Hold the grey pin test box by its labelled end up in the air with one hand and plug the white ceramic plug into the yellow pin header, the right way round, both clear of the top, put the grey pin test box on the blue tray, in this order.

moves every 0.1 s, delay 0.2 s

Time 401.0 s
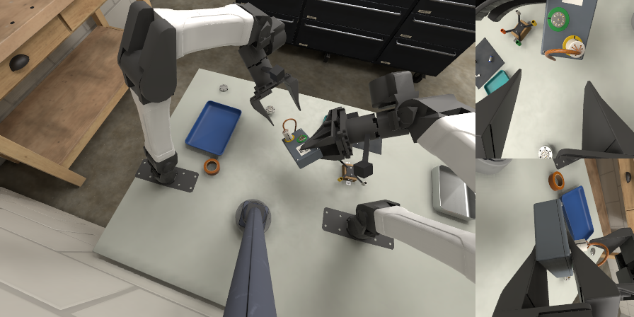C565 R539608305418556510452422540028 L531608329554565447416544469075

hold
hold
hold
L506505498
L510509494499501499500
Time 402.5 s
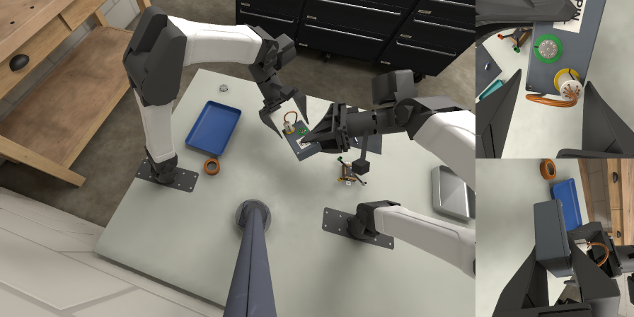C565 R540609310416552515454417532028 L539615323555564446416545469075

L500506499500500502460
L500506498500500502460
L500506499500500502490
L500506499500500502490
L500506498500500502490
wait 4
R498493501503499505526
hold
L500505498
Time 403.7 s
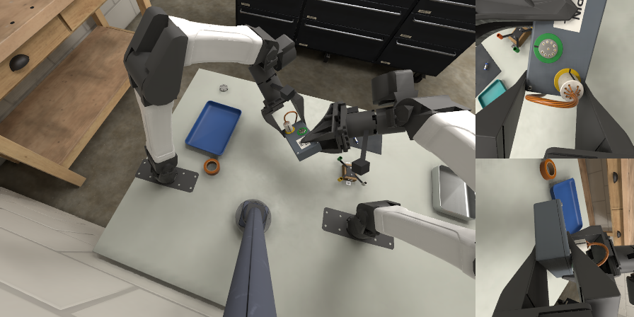C565 R540609310416552515454417532028 L539615323555564446416545469059

R498496500501499503500
R504494499 L500501497497501500500
R514489498501500501500 L499499497497501499500
R523484497501501500500 L497495497497501497500
R527479497501501500500 L495491498496501496500
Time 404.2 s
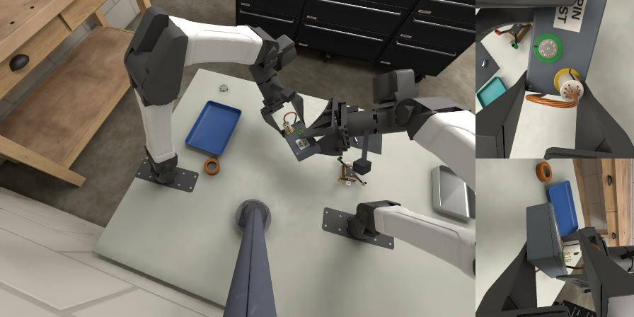C565 R540608310414550515456415530054 L538617324554566448416544469059

R528478497501502500500 L489489503499502496500
R529478496 L480489512503505498500
R523480497500501501500 L472491520508507500500
R514485498 L468492528513509503500
L467496532516510504500
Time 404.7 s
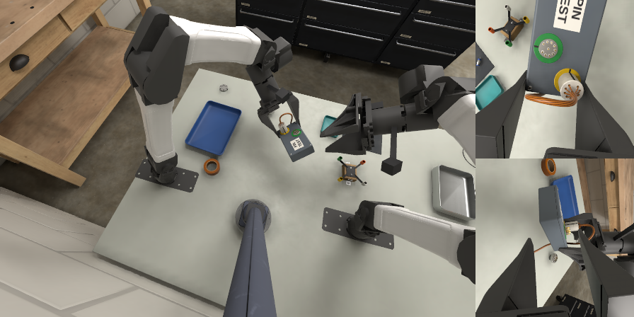C565 R551602308416552517455416531054 L534618325552567447415544472059

L465501534516511507500
L463505534516510508500
L464505534516510508500
L464505533516510508500
L464505533516510508500
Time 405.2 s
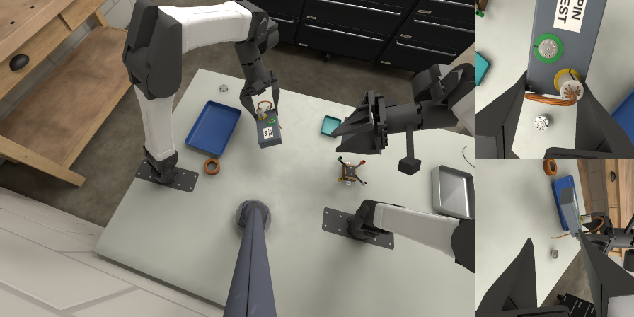C565 R555599307416552516454417532054 L520619337539582458409540494059

L463504533516510508500
L462503532516510509500
L462502533517510509500
L462501533517510509500
L463503532516510508500
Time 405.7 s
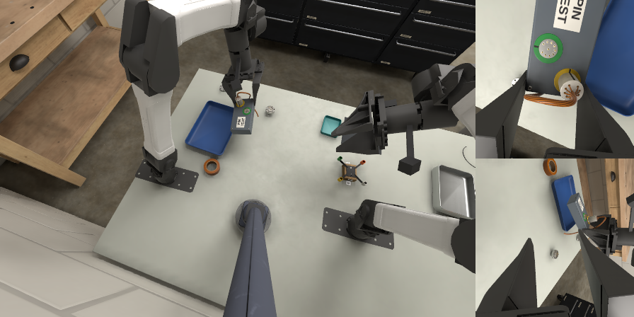C565 R555599307416552516454417532054 L503624354520596479405524520059

L463509528512509508500
L468520517504507508500
L477531503494504508500
L485536491487502507500
L488536481484501507500
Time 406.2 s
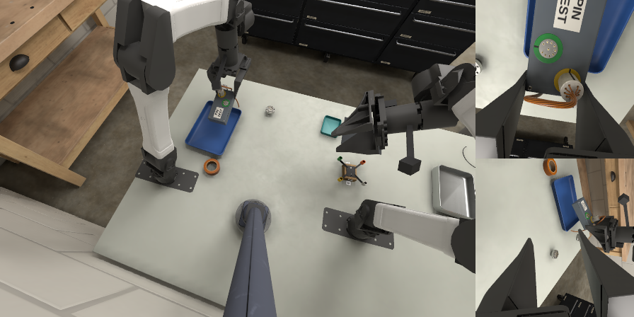C565 R555599307416552516454417532054 L489629367506600496407506536059

L487529473485501506500
L486519468488500504500
L486513468490500504500
L488510470491500503500
L492506476493500501500
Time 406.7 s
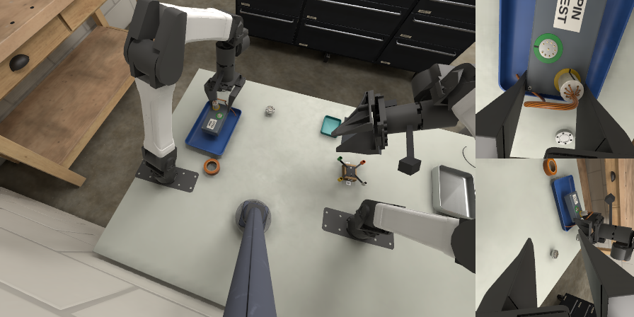C565 R555599307416552516454417532054 L483643361496598481408503538059

L496505483494500500500
L498504488495500500500
L499502491
L499502491495500501500
hold
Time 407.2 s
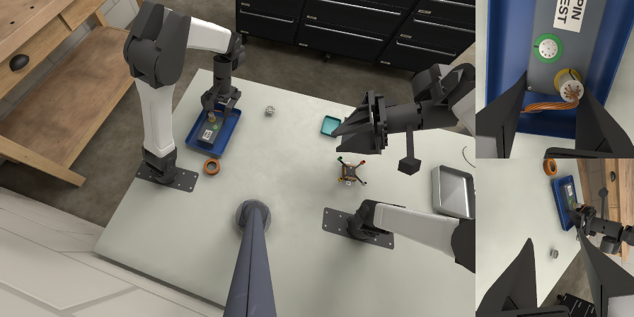C565 R555599307416552516454417532054 L480649354493596473407504537059

hold
hold
L500501493497500500515
hold
hold
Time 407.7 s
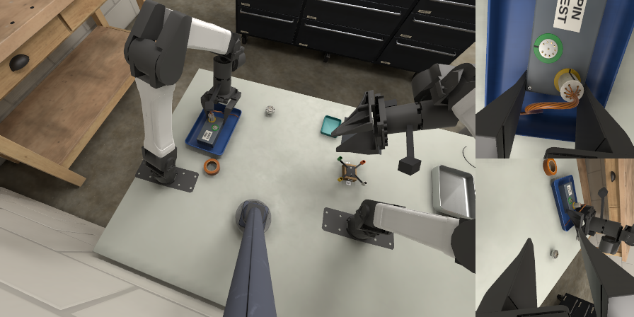C565 R555599307416552516454417532054 L480649353493596472407504537059

hold
L500499495
L500494497
L501486500499500500500
L503476504502500499500
L505469509505500497500
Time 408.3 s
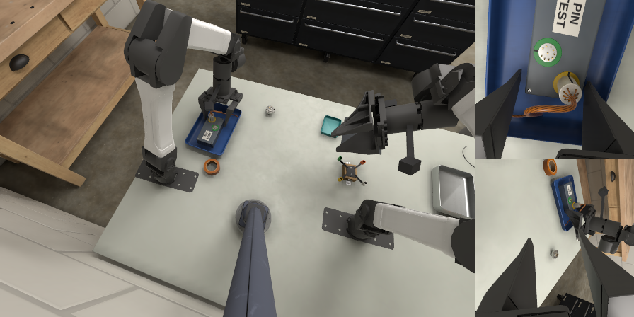C565 R555599307416552516454417532054 L479648352492595470407504537074

L504462509510500495500
L503459508515501494500
L501460506518500494500
L501463505520500494500
L502466503520500494500
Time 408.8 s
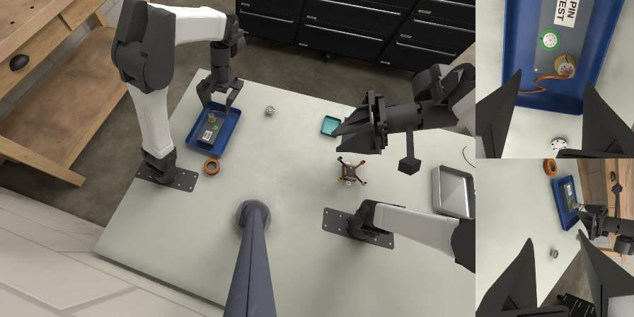C565 R555599307416552516454417532054 L480636355497598481408504538074

L501468502520500494500
L500474500516499495500
L500479500512499496500
L500487500508500498500
hold
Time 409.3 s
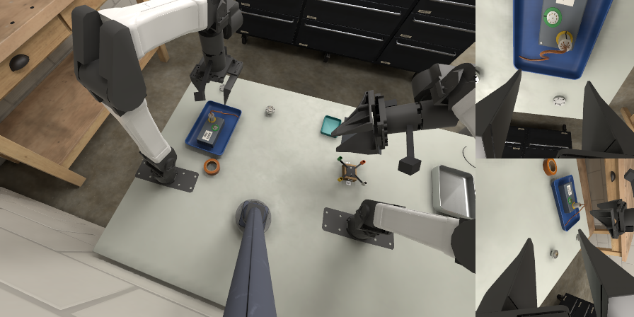C565 R555599307416552516454417532054 L481623357505600506408502538074

hold
hold
hold
hold
hold
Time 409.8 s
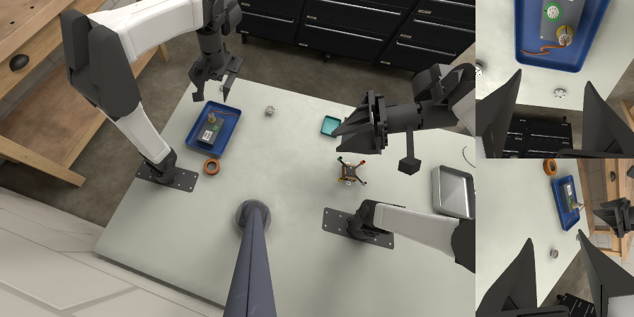C565 R555599307416552516454417532054 L481620357506599512408501539074

hold
hold
hold
hold
hold
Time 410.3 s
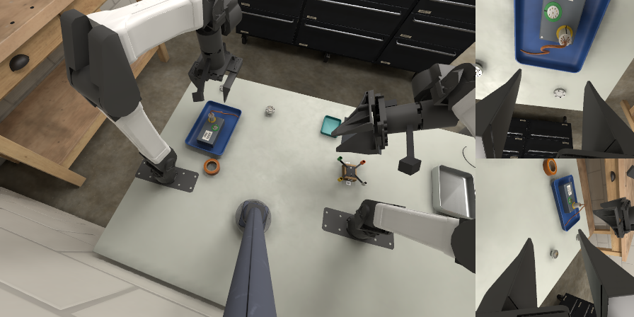C565 R555599307416552516455417531054 L481620357506599512408501539074

done
